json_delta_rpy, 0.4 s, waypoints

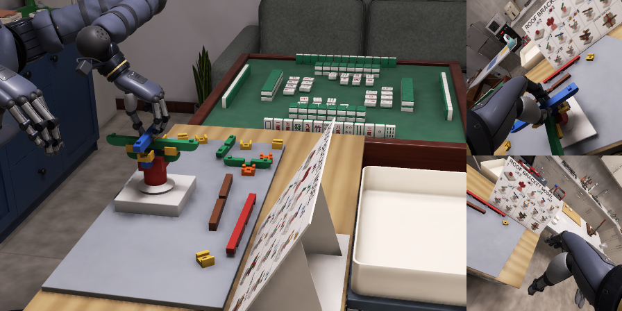R 424 -334 329, 0 0 -100, 100 0 0, 96, tips 15 -12 123, 21 106 124, 4 106 125, -13 107 122, -28 104 102. L 466 56 193, 5 1 -100, -100 -6 -5, 11, tips 15 -33 124, 23 -59 125, 6 -59 125, -10 -42 56, -22 -42 51. Camera 1033 -1199 743, -26 87 -41, 96 28 -2

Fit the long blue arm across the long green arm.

{"right": {"position": {"x": 0.0, "y": -0.2, "z": -0.1}}, "left": {"position": {"x": -1.1, "y": -0.8, "z": -3.0}, "rotation": {"roll": 0.3, "pitch": 0.4, "yaw": -2.5}, "grip": 0.00, "thumb": {"thumb_x": 2.0, "thumb_y": -16.4, "thumb_z": -5.4}, "index": {"index_x": -1.1, "index_y": 8.8, "index_z": -2.9}, "middle": {"middle_x": -0.1, "middle_y": 8.5, "middle_z": -3.3}, "ring": {"ring_x": -0.1, "ring_y": -0.2, "ring_z": -0.1}, "little": {"little_x": 0.7, "little_y": 0.8, "little_z": 0.6}}}
